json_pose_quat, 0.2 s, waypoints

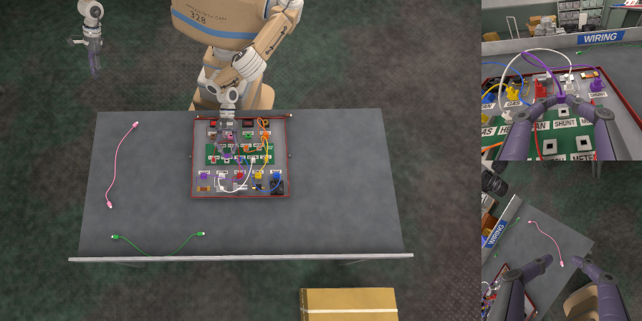R 463 -350 284, 59 2 -81, -53 -75 -41, 27, tips 0 -22 146, 0 22 146. L 538 201 86, 84 26 -48, 28 -96 -3, 7, tips 0 12 145, 0 -12 146. Base. Camera 1004 432 1437, -32 -12 -94, -33 94 0
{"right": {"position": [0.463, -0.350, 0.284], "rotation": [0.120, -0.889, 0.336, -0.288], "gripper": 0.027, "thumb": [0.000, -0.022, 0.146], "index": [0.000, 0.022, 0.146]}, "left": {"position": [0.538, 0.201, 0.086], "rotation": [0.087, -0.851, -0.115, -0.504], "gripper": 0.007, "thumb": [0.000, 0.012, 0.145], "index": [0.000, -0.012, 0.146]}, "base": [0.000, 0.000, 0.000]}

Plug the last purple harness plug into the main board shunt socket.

{"right": {"rotation": [0.117, -0.890, 0.333, -0.289], "index": [0.000, 0.021, 0.147]}, "left": {"position": [0.539, 0.202, 0.084], "rotation": [0.085, -0.851, -0.112, -0.507], "gripper": 0.000, "thumb": [0.000, -0.002, 0.139], "index": [0.000, 0.010, 0.135]}, "base": [0.000, -0.001, 0.000]}
